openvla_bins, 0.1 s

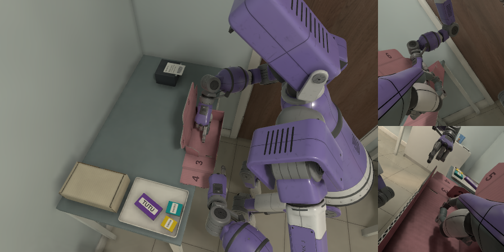R 72 16 1104, 0 59 81, -32 77 -56, 0, tips 33 78 95, 29 110 121, 5 40 64, -10 38 58. L 119 229 945, 3 17 98, -7 98 -17, 0, tips 33 -78 94, 29 -110 121, 5 -40 64, -10 -38 59. Base. Camera 1670, -1 -56 -83

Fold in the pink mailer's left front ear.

129 128 135 128 128 128 0 128 128 128 128 128 128 128 128 128 128 128 128 129 128 129 128 128 128 0 128 128 128 128 128 128 128 128 128 128 128 128 128 128 128
